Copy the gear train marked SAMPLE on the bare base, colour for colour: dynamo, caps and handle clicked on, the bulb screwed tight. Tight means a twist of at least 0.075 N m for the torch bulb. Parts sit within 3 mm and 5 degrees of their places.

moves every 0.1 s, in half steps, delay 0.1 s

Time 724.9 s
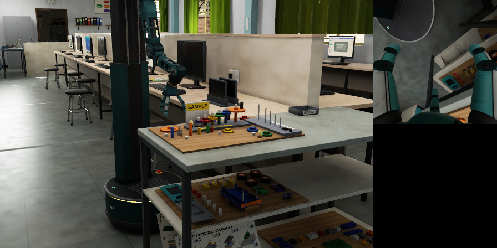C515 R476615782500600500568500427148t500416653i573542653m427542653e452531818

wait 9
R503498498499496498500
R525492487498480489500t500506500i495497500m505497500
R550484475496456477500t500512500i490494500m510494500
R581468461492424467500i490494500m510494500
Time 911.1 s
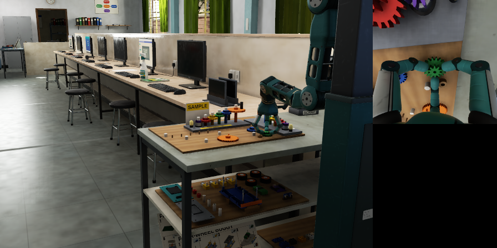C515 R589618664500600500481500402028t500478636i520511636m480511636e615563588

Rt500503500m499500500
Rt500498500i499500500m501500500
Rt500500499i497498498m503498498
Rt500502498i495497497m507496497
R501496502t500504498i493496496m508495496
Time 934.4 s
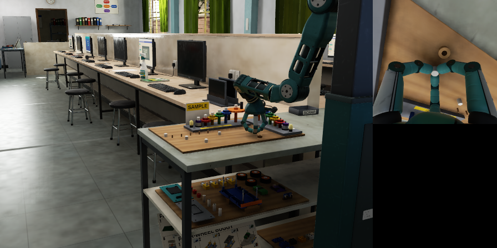C515 R575614666500600500410500457010t500487635i512507635m489506635e600558606

R549452571500462500500i491495494
R551454574500460500500t500507495i490494492m510494492
R551456574502460499500t500508495i488493491m512493491
R551458574502460499500t500509494i487492490m513492490
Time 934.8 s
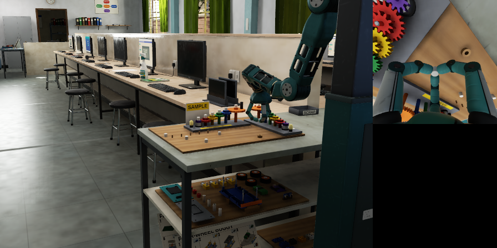C515 R585604680499600499424499435010t500487635i512507635m489506635e603557612

R551458574502460499500
R550460572502462499500
R548466569502464499500
R544476562500466500500
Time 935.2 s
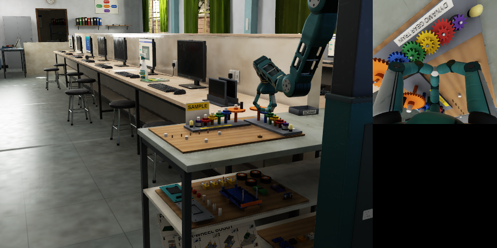C515 R596596695500600500445500416010t500487635i512507635m489506635e606554621

R529502541500476500500
R514524520
R503524505
R500510500t500506496i491495494m509494493
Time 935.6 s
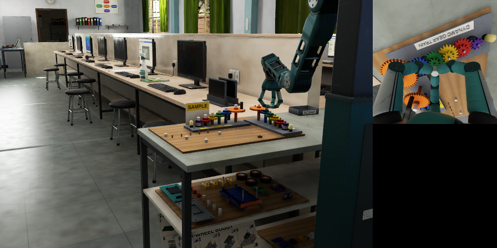C515 R601597703500600499457499410010t500487635i512507635m489506635e608552624

hold
hold
R500502500501498502500
R500502500500498504500
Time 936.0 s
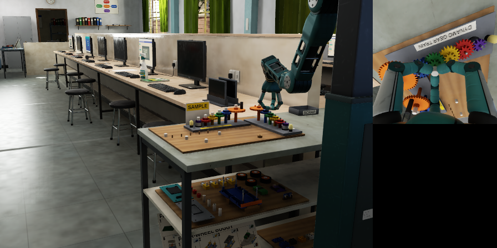C515 R601598703500600500457500410010t500487635i512507635m489506635e608553624

R500504500501500506500
R499506498501500506500
R499510498
R500512500
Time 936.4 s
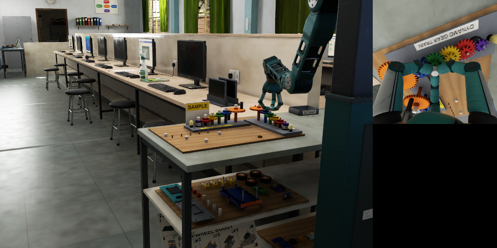C515 R601599703496600501458499409010t500487635i512507635m489506635e609553623

R500514500
R500512500i491494493m509494493
Ri491495494m509494493
R500502500m509494493
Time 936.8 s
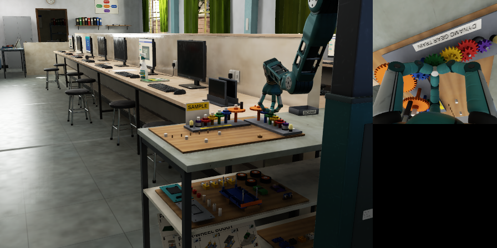C515 R601601703496600500458499409010t500487635i512507635m489506635e609553622

Rm509494493
hold
R500506500
R500516500
R502520499i491494493m509494492
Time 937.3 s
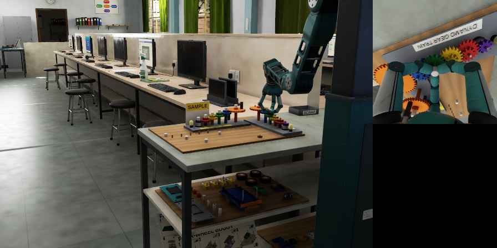C515 R601602703496600501458499409010t500487635i512507635m489506635e609553622

Rt500507496i489493492m511493492
R502516499t500508495i488492491m512492491
Rt500509495i487492491m513492491
Rm513492491
R502512499t500505497i492495495m507495495
R502506499t500501500i499499500m501499500
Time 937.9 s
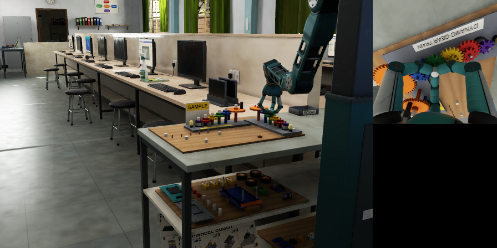C515 R601602703496600501458500409010t500487634i512507635m489506634e609553622

R502500499t500499500i501500500m499500500
Rt500498500i501501500m499501500
Rt500497500i502501500m498501500
Rt500497500i502501500m498501500
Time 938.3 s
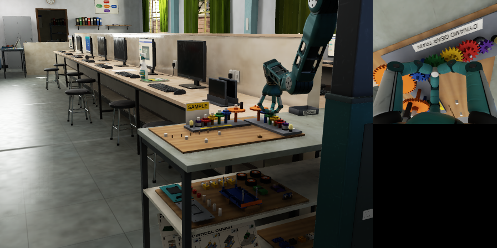C515 R601602703496600501458499409014t500485635i513508635m487507634e609553622

R500490500i502501500m498501500
R500468500
R488458496500498500500t500499500i502501500m498501500
R467470485500492500500t500498501i502501501m498501501
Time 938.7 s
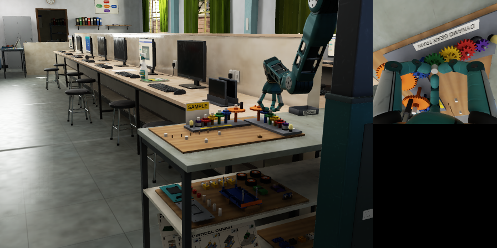C515 R600597702496600501458499409018t500482635i515509635m485509635e608553623

R442492469499484498500i502501501m498501501
R423508457501480497500t500498501m498501501
R411516453501476497500m499501501
R407520450500476500500t500499501
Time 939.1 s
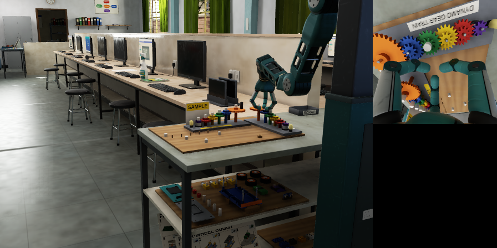C515 R586597695498600501471500404022t500480636i517510636m483510636e604555617

R408520452500476500500
R410522451500476500500
R408524452500476500500
R407524450499476498500
